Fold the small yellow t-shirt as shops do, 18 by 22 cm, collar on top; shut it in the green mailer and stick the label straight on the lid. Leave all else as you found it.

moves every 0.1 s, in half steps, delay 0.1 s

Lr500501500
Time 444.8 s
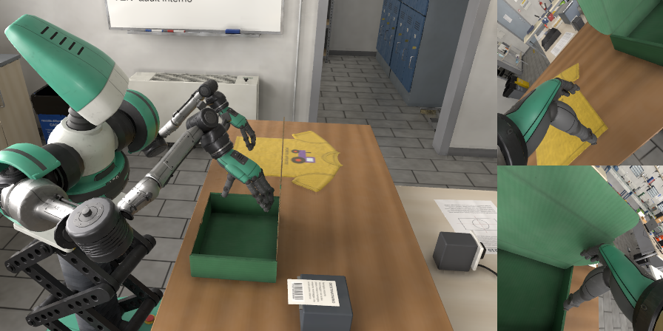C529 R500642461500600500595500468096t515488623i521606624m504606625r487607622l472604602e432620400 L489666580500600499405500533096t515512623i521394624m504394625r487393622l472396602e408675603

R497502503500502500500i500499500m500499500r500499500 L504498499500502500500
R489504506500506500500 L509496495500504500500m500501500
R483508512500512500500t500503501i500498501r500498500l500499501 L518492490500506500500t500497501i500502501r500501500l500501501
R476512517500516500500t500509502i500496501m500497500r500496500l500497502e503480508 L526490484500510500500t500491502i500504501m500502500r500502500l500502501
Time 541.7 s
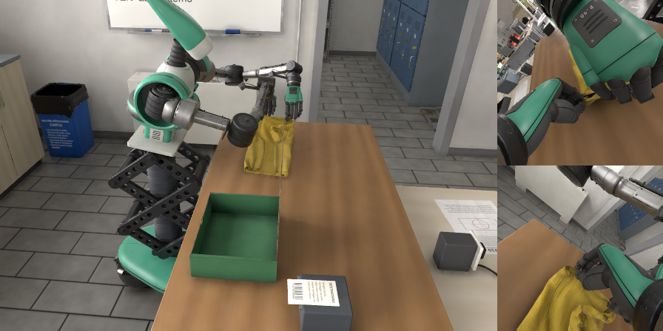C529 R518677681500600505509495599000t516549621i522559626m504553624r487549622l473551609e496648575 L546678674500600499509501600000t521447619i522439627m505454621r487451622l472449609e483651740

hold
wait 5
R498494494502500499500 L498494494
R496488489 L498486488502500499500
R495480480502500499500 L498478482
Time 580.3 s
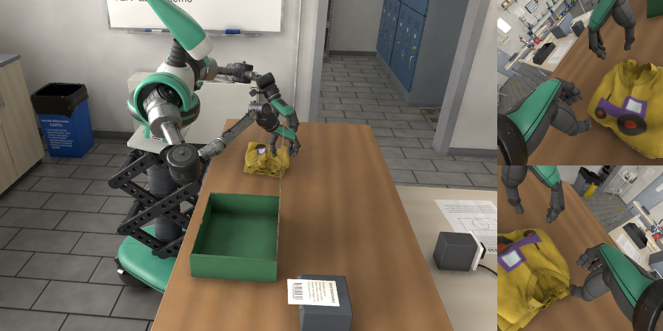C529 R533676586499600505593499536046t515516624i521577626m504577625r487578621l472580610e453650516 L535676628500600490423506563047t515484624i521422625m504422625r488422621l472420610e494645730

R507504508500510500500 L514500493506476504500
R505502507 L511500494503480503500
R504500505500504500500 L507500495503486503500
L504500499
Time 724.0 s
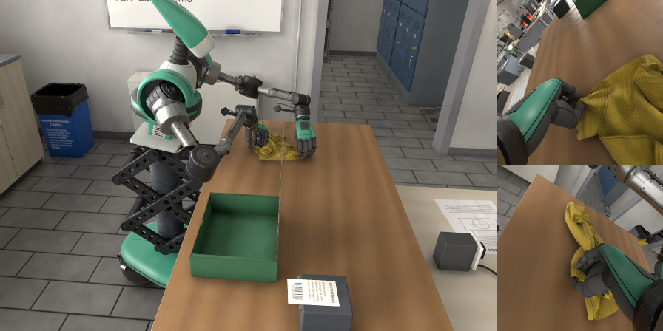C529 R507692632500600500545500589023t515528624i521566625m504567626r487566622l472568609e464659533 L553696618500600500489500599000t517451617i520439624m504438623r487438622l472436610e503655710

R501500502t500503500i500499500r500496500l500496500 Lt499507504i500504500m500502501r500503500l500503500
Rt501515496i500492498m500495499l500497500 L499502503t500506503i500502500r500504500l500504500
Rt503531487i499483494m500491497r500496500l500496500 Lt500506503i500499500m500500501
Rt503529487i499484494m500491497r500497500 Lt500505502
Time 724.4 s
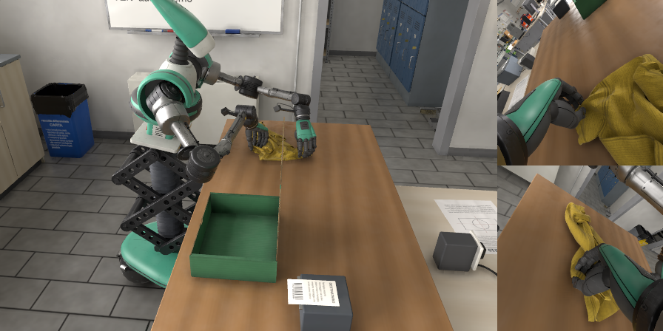C529 R507692632500600500545500589009t516538622i521561624m504563624r487562622l472564609e464660533 L553696619500600500489500599003t516458621i521442624m504440624r487442622l472440610e503655710

Rt502514494i499491498r500497500l500497500 Lt500505502i500499501r500501500l500501500
Rt502514494i500490497m501495499r500497500l500497500 Li500499501
Rt502513494i500490497r500497500 L501502502t499505502i500498501r500498500l500498500
Rt502519491i500487495m501493498r500497500l501497500 Lr500499500l500498500
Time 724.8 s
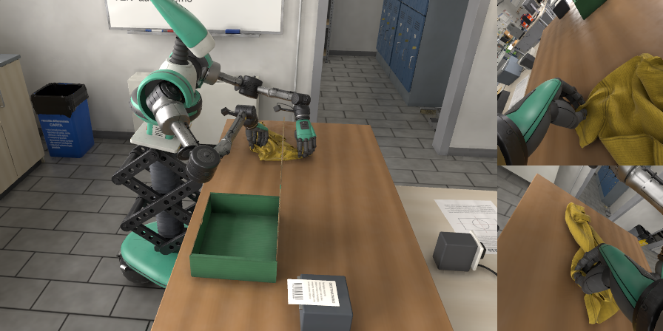C529 R507692632500600500545500589001t516543621i521559624m504559624r487558622l472560609e464660533 L553696619500600500489500599006t516462623i521442625m504439625r487443622l472442610e503655710

Rt502518492i499487496m500493498 Lt500496499i500502500m500501500r500501500l500501500
R501500502t502517492i499488496r500498500 L499504504t501488496i500507498m500503499
Rt502516493r500498500l500498500 Lt501485494i500508497m500504498
Rt502521490i500485494m500492497r500498500 Lt503479490i499512495m501507497r500501500
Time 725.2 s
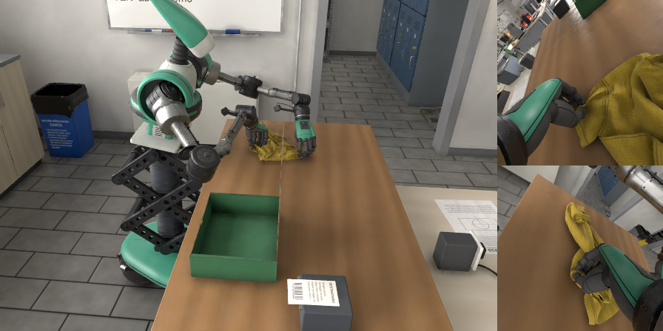C529 R507692632500600500545500589000t516543621i520558624m504558624r487556622l473558609e464660533 L553696619500600500489500599001t516458622i521443624m504441624r487444622l472442610e503655710

Rl500498500 Lt503478489i499513495r500501500l500501500
Rt504529484i499480492m501490496 Lt504471483i499518492m501508497
Rt504531481i498479491m501489495r500499500 L501502502t505469481i499520491m500509496
Rt504532481i498478490m501488495l500499500 Lt504468481r500501500l500501500
Rt505533480i500477490r500498500 L499502503i497521491m500509497
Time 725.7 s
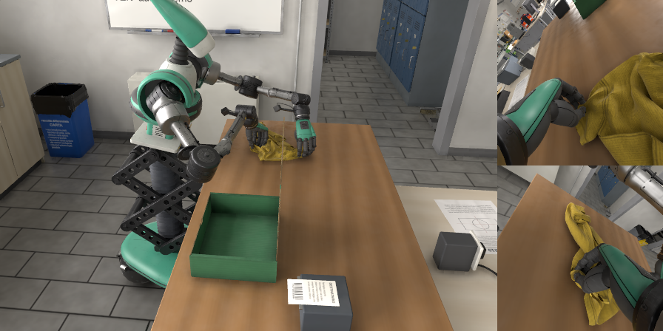C529 R507692632500600500545500589000t516543621i520558625m504557624r487554622l473555609e465660534 L553696619500600500489500599000t517455621i523443624m504443623r487445622l472443610e503655711

Rl500499500 Li499522490r500502500l500502500
Rt504534480i496477490m500487494r500498500l500498500 Lt505468480m501509496
Ri500476489 Li499523490m501510496r500502500
Rm501487494
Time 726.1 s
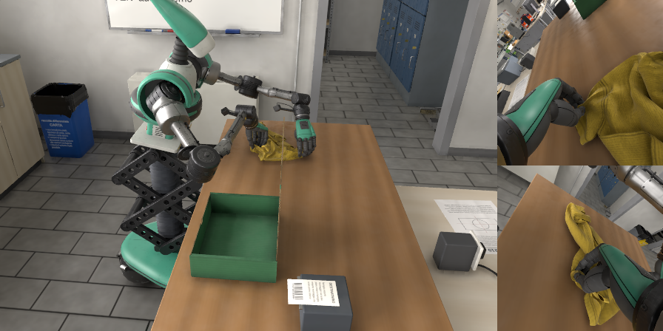C529 R507692632500600500545500589000t515543622i518558625m504557625r487552622l473554609e465660534 L553696620500600500489500599000t515455621i519442625m504444624r487446622l472445610e503655711

Rt505534479i500475489m502486494r500498500l500499500
Lt505467480i499524489r500501500l500501500
Rt504535479l500499500
Lm501510495
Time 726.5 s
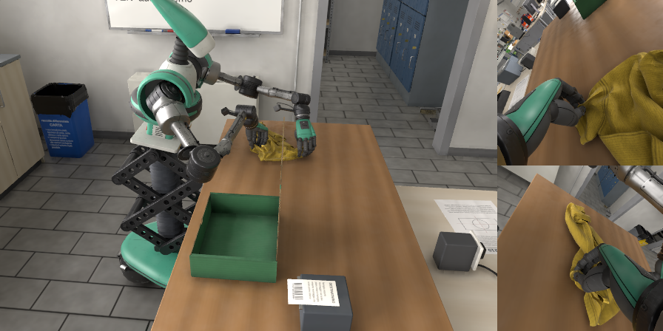C529 R507692632500600500545500589000t516543622i520558626m504556625r487551622l472553610e465660534 L553696620500600499489501599000t516454621i521442625m504445624r487448622l472445610e503655711

Ri500474488m501486493r500499499l500499500 Li499525489r500501500l500501500
R502500499t505536478 Lt505467479
Rr500499500l500499500
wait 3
R500494500 L502496499
R498486501 L504488499
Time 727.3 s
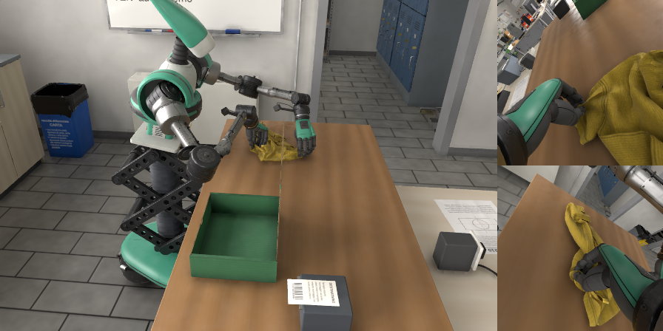C529 R507692632500600500545500589000t517543622i521557626m505556626r487550622l472551610e465660534 L553695620500600499489501599000t515454622i520442626m504445624r487449622l472447610e503655711

R496476501500498500500 L506476500
R494470502500496500500 L507466502
R494462502500496500500 L509456501
R492458501500496500500 L511452502e512472498
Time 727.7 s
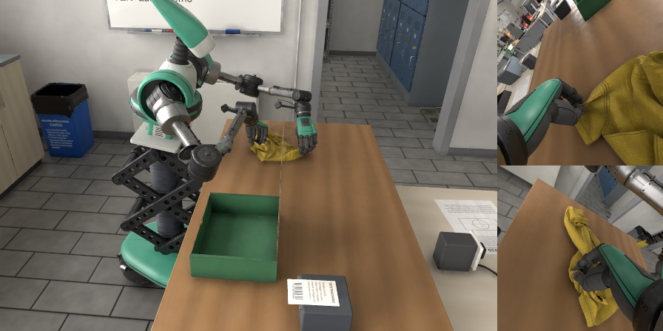C529 R507688632500600500544500590000t517543623i521557626m505556626r487549622l472551610e466659534 L554691620500600500489500599000t515454622i520442626m504445624r487449622l472447610e504654710

R494456500500494500500 L513450502501498497500
R494456502501494502500 L514452504500498494500
R492456503501494502500 L515452505499498492500
R491456503501494502500 L516452509499498492500
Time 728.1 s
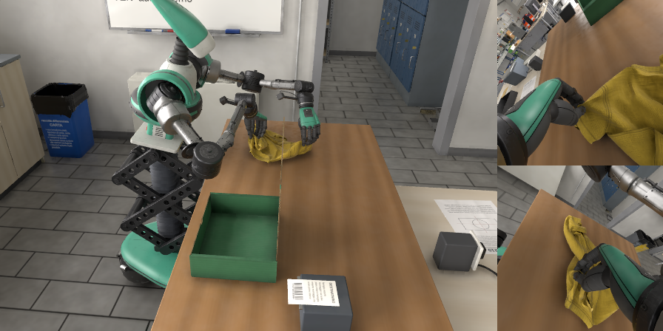C529 R505680633499600500541500591000t517543623i521557626m505556626r487549622l472551610e469656534 L557682620502600500488500599000t515454622i520442626m504445624r487449622l472447610e506648710

R491456503499494503500 L516452509498498494500
R493456505499494503500 L516452509498498494500
R494456506501494502500 L518454511500498494500
R492456507501494502500 L519456512499498492500
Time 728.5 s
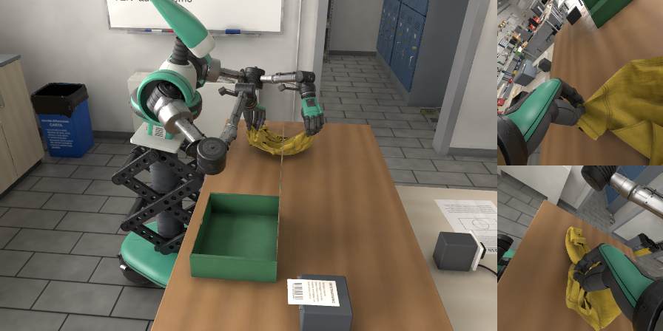C529 R503670633498600500537501593000t517543623i521557626m505556626r487549622l472551610e472653536 L561672622507600499486502599000t516454622i520442626m504445624r487449622l472447610e507645711

R489456506501494502500 L519454512499498492500
R489458506501494502500e520478510 L520454514499498492500
R492458507501494502500e520478510 L522454516500498494500
R492458507499494503500 L522456516500500494500
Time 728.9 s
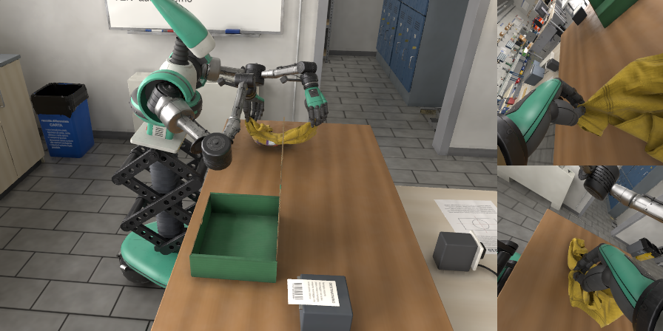C529 R502661635497600501533500594000t517543623i521557626m505556626r487549622l472551610e476649538 L565663625513599499485503599000t516454622i520442626m504445624r487449622l472447610e508640711

R491458510499494503500 L523456517499500492500
R491458510501494502500 L523458517499498492500
R491462510501496502500 L521462518500498494500
R492468507501496502500 L520468514499498496500
